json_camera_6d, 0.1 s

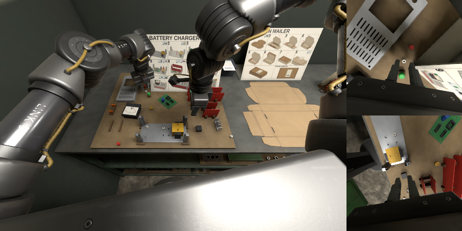R 82 -20 475, 0 57 82, 0 -82 57, 19. L -168 -170 711, -8 44 89, 87 -41 29, 25. Base. Head -11 55. Camera 545, 0 -57 -82
{"right": {"position": [0.082, -0.020, 0.475], "rotation": [-1.000, -0.004, 0.002, 0.004, -0.820, 0.572], "gripper": 0.019}, "left": {"position": [-0.168, -0.170, 0.711], "rotation": [-0.493, -0.798, 0.348, 0.866, -0.410, 0.285], "gripper": 0.025}, "base": [0.000, 0.000, 0.000], "head": [-0.192, 0.960]}

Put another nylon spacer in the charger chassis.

{"right": {"position": [0.081, -0.021, 0.475], "rotation": [-1.000, -0.004, 0.002, 0.004, -0.820, 0.572], "gripper": 0.019}, "left": {"position": [-0.169, -0.159, 0.729], "rotation": [-0.493, -0.797, 0.348, 0.866, -0.411, 0.286], "gripper": 0.025}, "base": [0.000, 0.000, 0.000], "head": [-0.191, 0.960]}
